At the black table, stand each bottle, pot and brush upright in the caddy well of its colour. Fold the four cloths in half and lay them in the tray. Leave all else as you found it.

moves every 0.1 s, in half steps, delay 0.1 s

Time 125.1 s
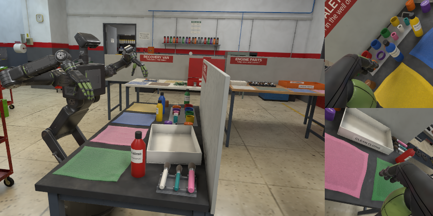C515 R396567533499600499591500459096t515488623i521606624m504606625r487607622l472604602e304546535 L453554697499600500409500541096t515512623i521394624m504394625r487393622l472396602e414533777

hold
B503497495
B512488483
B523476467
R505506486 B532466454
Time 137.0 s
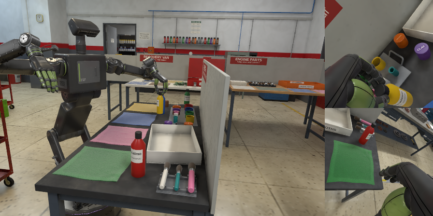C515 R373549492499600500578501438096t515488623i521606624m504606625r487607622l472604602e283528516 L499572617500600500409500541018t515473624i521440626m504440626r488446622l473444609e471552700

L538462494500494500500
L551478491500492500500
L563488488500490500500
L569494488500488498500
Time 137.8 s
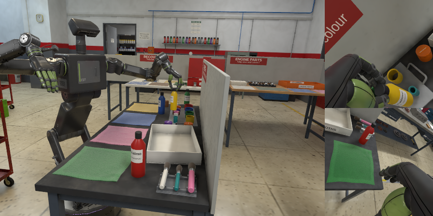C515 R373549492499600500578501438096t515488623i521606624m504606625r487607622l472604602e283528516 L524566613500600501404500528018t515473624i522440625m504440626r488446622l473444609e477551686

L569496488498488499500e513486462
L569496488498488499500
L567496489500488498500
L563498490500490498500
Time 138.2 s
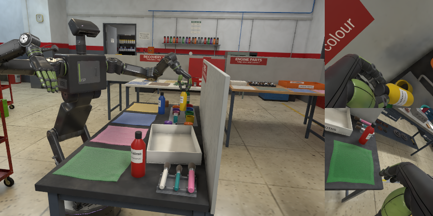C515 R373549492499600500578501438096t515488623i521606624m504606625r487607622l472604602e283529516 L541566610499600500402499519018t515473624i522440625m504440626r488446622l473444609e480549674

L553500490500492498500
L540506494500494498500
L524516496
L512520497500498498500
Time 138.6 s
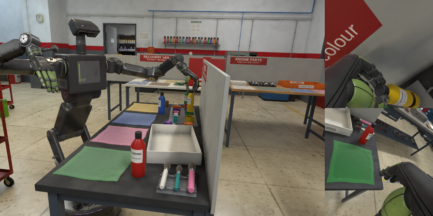C515 R373549492499600500578501438096t515488623i521606624m504606625r487607622l472604602e283529516 L550568608500600500401500515018t515473624i522440625m504440626r488446622l473444609e481547668

L504520499t502478493m500509496
L502514500
L500506502
hold
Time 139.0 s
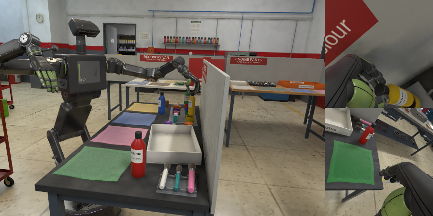C515 R373549492499600500578501438096t515488623i521606624m504606625r487607622l472604602e283528516 L551572607500600500401500515018t515473624i522440625m504440625r488446622l473444609e481549667

hold
hold
hold
L493500506
L490506509
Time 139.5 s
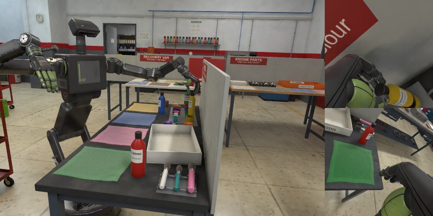C515 R373549492499600500578501438096t515488623i521606624m504606625r487607622l472604602e283529516 L551572608500600500401500515018t515473624i522440625m504440625r488446622l473444609e481549668

L492512508
L495514505
L499514502
L498514500
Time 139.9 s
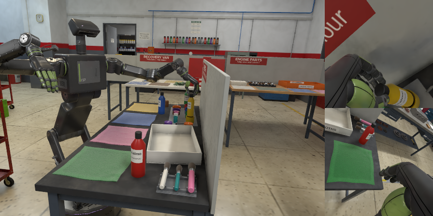C515 R373549492499600500578501438096t515488623i521606624m504606625r487607622l472604602e283529516 L550575609500600500401500514018t515473624i522440625m504440625r488446622l473444609e480551670

L498516500
L499516502
L499514502
L499514502
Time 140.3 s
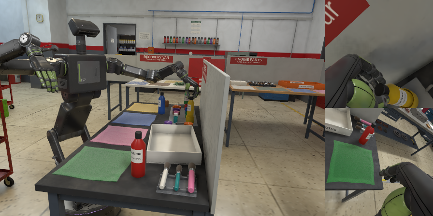C515 R373549492499600500578501438096t515488623i521606624m504606625r487607622l472604602e283529516 L550580609500600500401500515018t515473624i522440625m504440625r488446622l473444609e480553670

L498514500
L498516500
L498516500
L499514502
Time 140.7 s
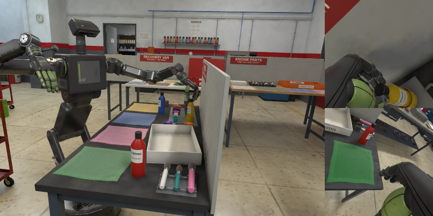C515 R373549492499600500578501438096t515488623i521606624m504606625r487607622l472604602e283529516 L550584609500600500401500514018t515473624i522440625m504440626r488446622l473444609e479555671

L499512502t503478493i498513495
L499510502
L499506502
hold
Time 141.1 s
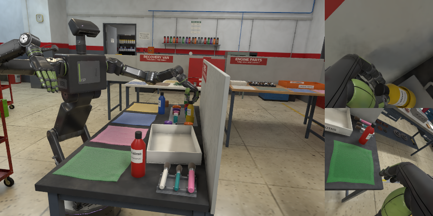C515 R373549492499600500578501438096t515488623i521606624m504606625r487607622l472604602e283529516 L550587609500600500401500515018t516473624i521440625m504440625r488446622l473444609e479556671

hold
Lt501489497i499507498m500505498
Lt499500500i500501500m500501500
Lt500502500i500498500m500498500r500498500l500498500
L498500500t500504500i500496500m500495500r500495500l500495500
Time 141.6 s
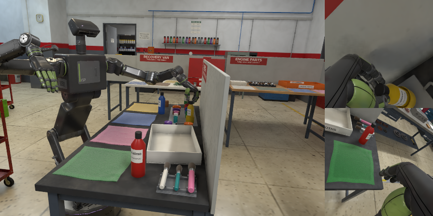C515 R373549492499600500578501438096t515488623i521606624m504606625r487607622l472604602e283529516 L550587609500600500401500515019t516474624i521439626m504440625r488446622l473444609e479556671

Lt500509500i500488500m500486500r500483500l499486500
Lt499513500i500482499m501485499r500481500l500481500
L499498502t499507500i500487500m500487500l500486500
Lt499502500i500494500m500494500r500490500l501489500
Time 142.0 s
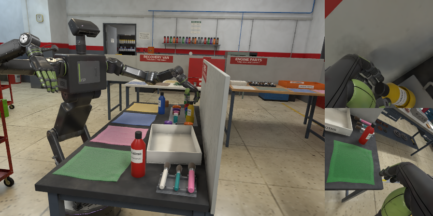C515 R373549492499600500578501438096t515488623i521606624m504606625r487607622l472604602e283529516 L550587609500600500401500515039t516482624i521428626m504428625r488432622l472432610e479556671

Ll500494500
hold
hold
hold
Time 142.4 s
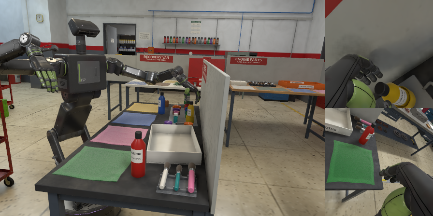C515 R373549492499600500578501438096t515488623i521606624m504606625r487607622l472604602e283529516 L550587609500600500401500515047t515484624i521422626m504422625r487423622l472421610e479556671

L499486502t500502500i500497500m500497500r500497500l500497499
L499472502
L497458503t500502500
L495450503l500499500
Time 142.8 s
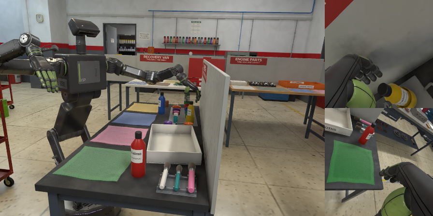C515 R373549492499600500578501438096t515488623i521606624m504606625r487607622l472604602e283529516 L550583609500600500401500514051t515486624i521420626m504420625r487420622l472418609e479556671

L490442509
L486440516
L470456537e498484540
L452476556e491492568
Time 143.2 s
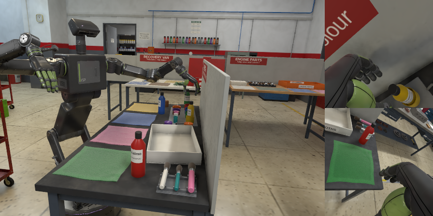C515 R373549492499600500578501438096t515488623i521606624m504606625r487607622l472604602e283529516 L547572611501600500401501515052t515486624i521420626m504420625r487420622l472417609e480551672

L441492569
L438498574
L438498574
L438498572
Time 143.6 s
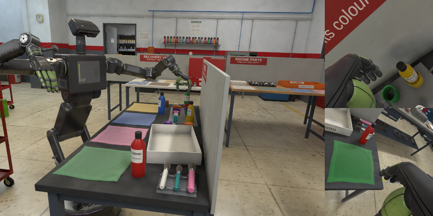C515 R373549492499600500578501438096t515488623i521606624m504606625r487607622l472604602e283529516 L535570625501600500401501514052t515486624i521420626m504420625r487420622l472417609e476551689

L437498570
L437500570
L438500572
L438498572
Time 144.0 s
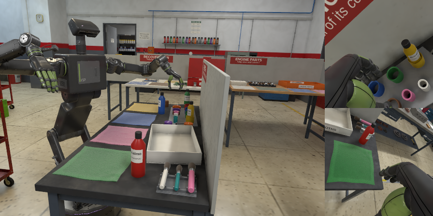C515 R373549492499600500578501438096t515488623i521606624m504606625r487607622l472604602e284529516 L522570640501600500401501514052t515486624i521420626m504420625r487420622l472417609e467545708

L437496570501500504500
L439496567
L446498561e416406552
L452500554
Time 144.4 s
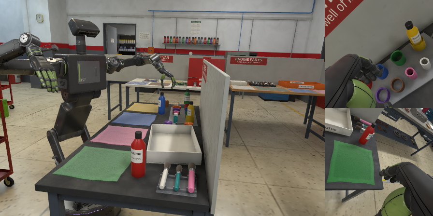C515 R373549492499600500578501438096t515488623i521606624m504606625r487607622l472604602e284529516 L509569655500600500401500514052t515486624i521420626m504420625r487420622l472417609e451526725

L463506542
L475512531
L487520516
L495526505
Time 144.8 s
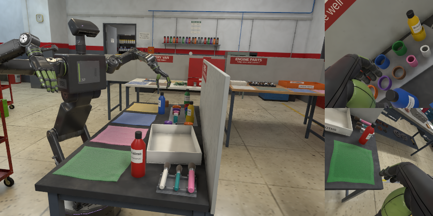C515 R373549492499600500578500438096t515488623i521606624m504606625r487607622l472604602e283529516 L502571663500600500401500514052t515486624i521420626m504420625r487420622l472417609e437514731

L500524502
L502516500
L500508500
hold
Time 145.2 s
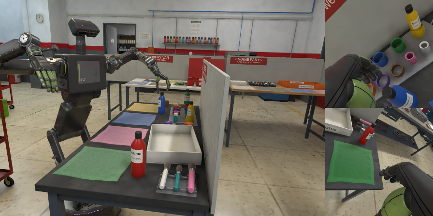C515 R373549492499600500578501438096t515488623i521606624m504606625r487607622l472604602e283529516 L502575663500600500401500514052t515486624i521420626m504420625r487420622l472417609e436513731

hold
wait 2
L502500500
L501500498
hold
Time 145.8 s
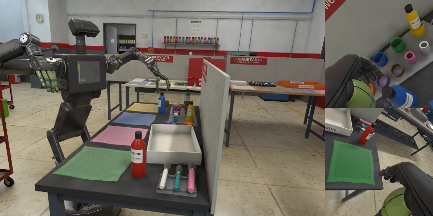C515 R373549492499600500578500438096t515488623i521606624m504606625r487607622l472604602e283529516 L502576663500600500401500514052t515486624i521420626m504420625r487420622l472417609e437513731

hold
hold
L500510500
L502520500
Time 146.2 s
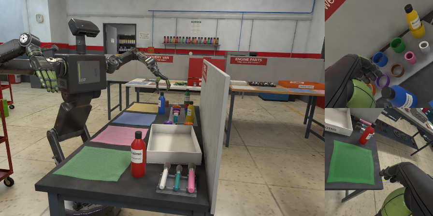C515 R373549492499600500578500438096t515488623i521606624m504606625r487607622l472604602e283529516 L502576663500600500401500514052t515486624i521420626m504420625r487420622l472417609e437514731

L502526501
L502528501
L502524501
L502518501
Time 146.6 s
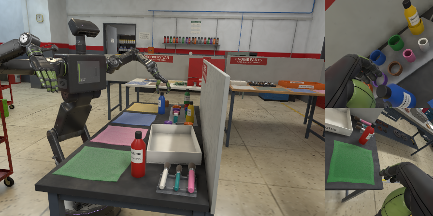C515 R373549492499600500578500438096t515488623i521606624m504606625r487607622l472604602e283529516 L502582663500600500401500514052t515486624i521420626m504420625r487420622l472417609e438514731

hold
L500502500
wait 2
Lt500495500i500505500m500505500r500505500l500506500
hold
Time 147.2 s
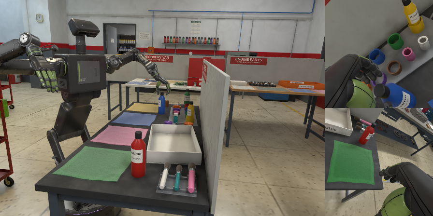C515 R373549492499600500578500438096t515488623i521606624m504606625r487607622l472604602e283529516 L502584663500600500401500514052t515486624i521420626m504420625r487420622l472417609e439515731

Lt500495500i500505500m500505500r500505500l500506500
Lt500496500i500506500m500505500r500506500l500506500
Lt500496500i500506500m500505500r500506500l500506500
Lt500496500i500506500m500505500r500506500l500505500
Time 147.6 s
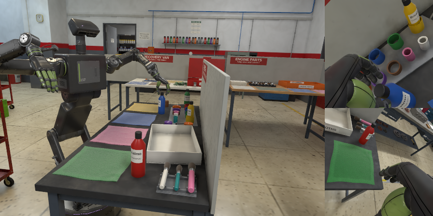C515 R373549492499600500578500438096t515488623i521606624m504606625r487607622l472604602e283529516 L502584663500600500401500514041t515481625i521426626m504425625r487426622l472425609e439515731

Lt500496500i500506500m500505500r500506500l500505500
Lt500496500i500506500m500505500r500506500l500505500
Lt500495500i500506500m500505500r500506500l500505500
Lt500501500i500506500m500505500r500506500l500505500
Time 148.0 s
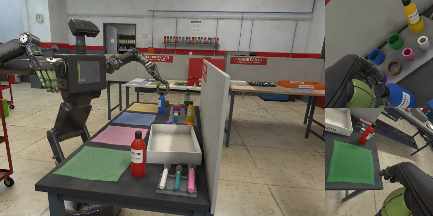C515 R373549492499600500578500438096t515488623i521606624m504606625r487607622l472604602e283529516 L502584663500600500401500514030t515477625i521433626m504432625r487434622l472432609e439515731

Li500506500m500505500r500506500l500505500
Li500506500m500505500r500506500l501505500
Li500507500m500505500r500506500l501505500
Lt500499500i500507500m500505500r500506500l500505500
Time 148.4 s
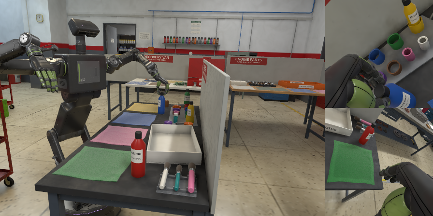C515 R373549492499600500578500438096t515488623i521606624m504606625r487607622l472604602e283529516 L502584663500600500401500514024t515478625i521440626m504438625r487441622l472438609e439515731

Li500502500m500506500r500506500l500505500
Li500501499m500506500l500505500
L498500500m500506500l500505500
Lt500490498i500507498m500501499r500504499l500506500
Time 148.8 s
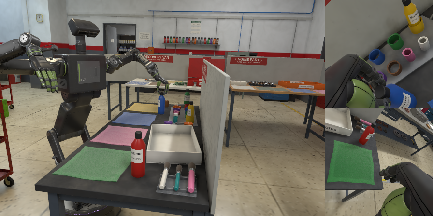C515 R373549492499600500578500438096t515488623i521606624m504606625r487607622l472604602e283529516 L502584663500600500401500514021t515480625i521443626m504444626r487448622l472444609e439515731

Lt501482496i499511497m500502498l500504500
Lt501478495i499513496m501503497
Lm501505497
Lt501481496m501506497
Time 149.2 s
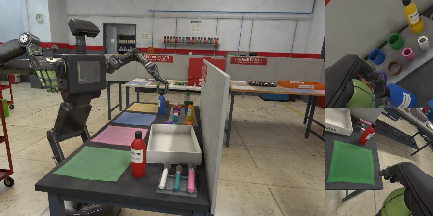C515 R373549492499600500578500438096t515488623i521606624m504606625r487607622l472604602e283529516 L502584663500600500401500514019t515477624i521443627m504444626r487451621l472449609e439515731

hold
Li498514495
hold
L500494500t502480495
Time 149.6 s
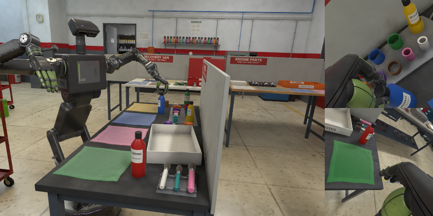C515 R373549492499600500578500438096t515488623i521606624m504606625r487607622l472604602e283529516 L502584663500600500401500514018t515477625i521443627m504443626r487452621l472449609e439515731

L502482500t502479495
L504466499t502478494i500515494m500507497
L502452500t502475493i499517493m500508496
L504440499
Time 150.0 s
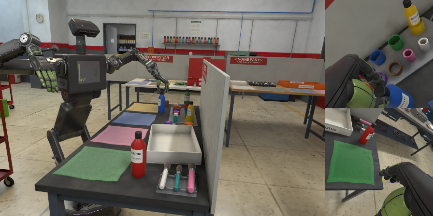C515 R373549492499600500578501438096t515488623i521606624m504606625r487607622l472604602e283529516 L503581663500600500401500514018t515477625i521443627m504443626r487452621l472449609e438514731

L508432498
L518436499t503475492i500517493
L531448498
L549466498
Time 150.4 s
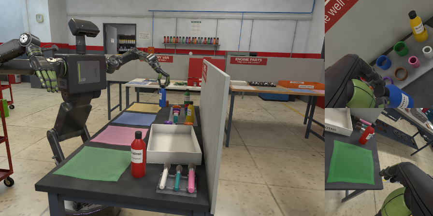C515 R373549492499600500578500438096t515488623i521606624m504606625r487607622l472604602e283529516 L505568663500600500401500514018t515476625i520443627m503444626r487452621l472449609e438514731

L564480498
L572490500
L576492499
L576492499500500498500
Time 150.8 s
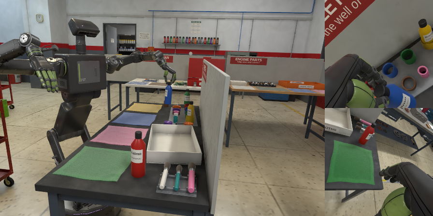C515 R373549492499600500578500438096t515488623i521606624m504606625r487607622l472604602e283529516 L517563663499600500401499514017t515476624i522444627m503443626r487452621l472449609e446521728

L574492499
L575492501
L574490499501500498500
L572490500e549550442
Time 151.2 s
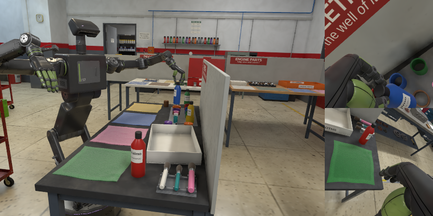C515 R373549492499600500578501438096t515488623i521606624m504606625r487607622l472604602e283529516 L534563663499600499401499514017t515476624i522444627m503443626r487452621l472449609e458535720

L570492500
L564492500
L553496499t504475493
L539502498
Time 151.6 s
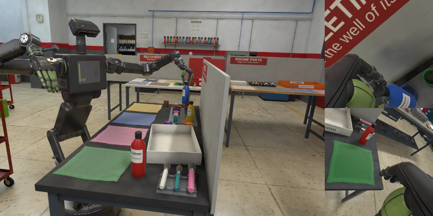C515 R373549492499600500578501438096t515488623i521606624m504606625r487607622l472604602e283529516 L550563663499600500401499515017t515476624i522444627m503443626r487452621l472449609e468544707

L522512498
L510516499
L504516499
L500508500
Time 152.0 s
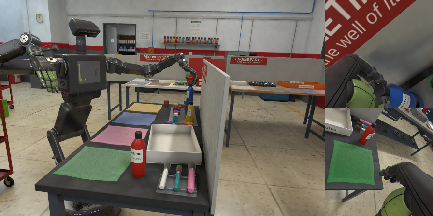C515 R373549492499600500578501438096t515488623i521606624m504606625r487607622l472604602e283528516 L556566663499600500401499515017t515476624i522444627m503444626r487452621l472449609e471546702

hold
hold
hold
hold
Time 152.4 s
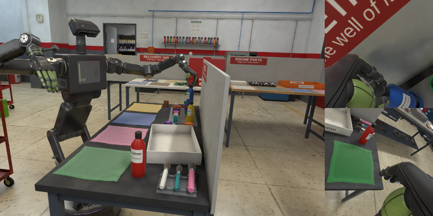C515 R373549492499600500578501438096t515488623i521606624m504606625r487607622l472604602e283528516 L556568663500600500401500515017t515476624i522444627m503444626r487452621l472449609e471546702

hold
L494494500
hold
hold
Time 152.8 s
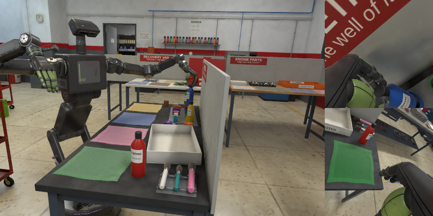C515 R373549492499600500578501438096t515488623i521606624m504606625r487607622l472604602e283528516 L556568663500600500401500515017t515476624i522444627m503444626r487452621l472449609e470546702

hold
L498502500
L500510498t504475493i497518493m501509496
L500516498
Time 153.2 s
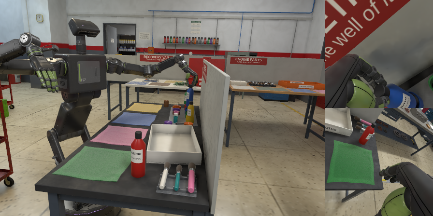C515 R373549492499600500578501438096t515488623i521606624m504606625r487607622l472604602e283528516 L556568663500600500401500515017t515476624i522444627m503444626r487452621l472449609e470546703

L498516499
L496514501
L498514500
L498514499
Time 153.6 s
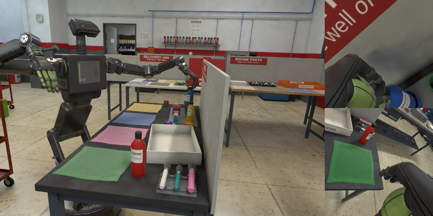C515 R373549492499600500578501438096t515488623i521606624m504606625r487607622l472604602e283528516 L556572663500600500401500515018t518476625i519442627m503445625r487452621l472449609e470548703

L496516499t499476493i501519492m501507496
L496514499
L496516501
L496514501t498475493
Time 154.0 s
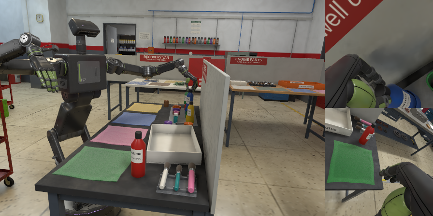C515 R373549492499600500578501438096t515488623i521606624m504606625r487607622l472604602e283528516 L556577663500600500401500515017t518476625i519443627m504445625r487452621l472449609e469549704

L496514501
L496514501
L496512501
L496504499
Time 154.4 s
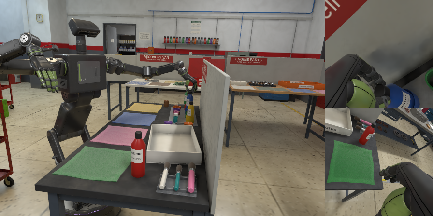C515 R373549492499600500578501438096t515488623i521606624m504606625r487607622l472604602e283528516 L556581663500600500401500515018t516476625i520443627m504444625r487452621l472449609e468550705

hold
hold
hold
L498498500t500487497i500509497m501504498
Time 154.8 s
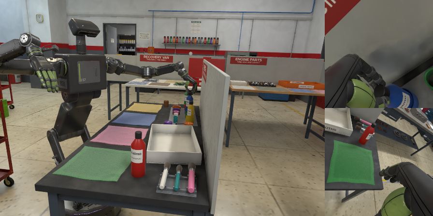C515 R373549492499600500578501438096t515488623i521606624m504606625r487607622l472604602e283528516 L556582663500600500401500515018t515477625i520443626m504444625r487452621l472449609e468550705

Lt501500500i500501500m500501500
L496496501t500502500i500498500m500498500r500498500l500498500
Lt500504500i499496500m500496500r500495500l500495500
Lt500507499i499483499m500487499r500483500l500487500
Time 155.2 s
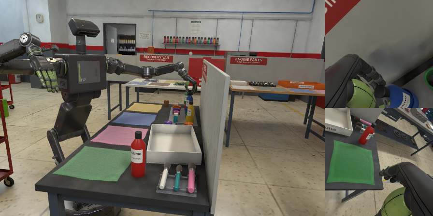C515 R373549492499600500578501438096t515488623i521606624m504606625r487607622l472604602e283529516 L556582663500600500401500515022t515479625i520442627m504443626r487451621l472448609e468550705

Lt500514499i500477498m500478500r499472501l500474500
L498498500t500507499i501483498m500483499r500479501l499479501
Lt500501500i501493499m500489500l500487500
Lt500496500m500498500r501494499l501493499
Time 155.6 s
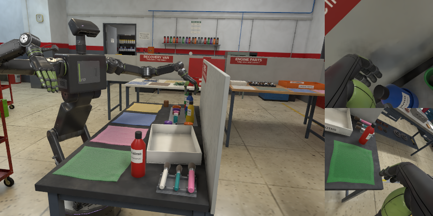C515 R373549492499600500578501438096t515488623i521606624m504606625r487607622l472604602e283529516 L556582663500600500401500515053t515489624i520421625m504423625r487426622l472424610e468550705

hold
Lt500498500i501500500
Li501500500r500499500
hold
hold
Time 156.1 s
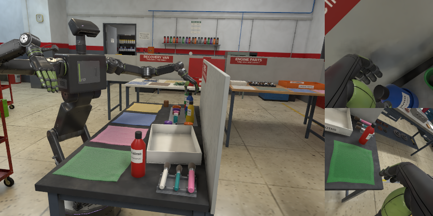C515 R373549492499600500578501438096t515488623i521606624m504606625r487607622l472604602e283529516 L556582663500600500401500515049t515485624i521421625m504422625r488421621l473419609e468550705

L496486501t500502500i500498500m500498500r500498500l500498500
L496472501
L497456503
L496450507
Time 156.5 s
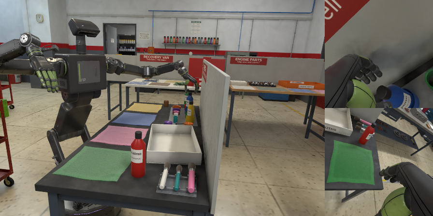C515 R373549492499600500578501438096t515488623i521606624m504606625r487607622l472604602e283529516 L555577663500600501401500515052t515487624i521420625m504420625r488419621l473418609e468549705

L494454526500498500500
L496466550500494500500
L499480575498490500500
L500492589498490500500
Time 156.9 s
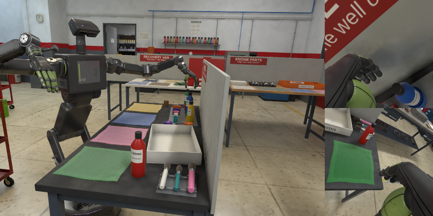C515 R373549492499600500578501438096t515488623i521606624m504606625r487607622l472604602e283529516 L555571670500600500401500512052t515487624i521420625m504420625r488419621l473418609e468546707

L500496597500490500500
L500498597500490500500
L500498597500488500500
L500498595500488500500
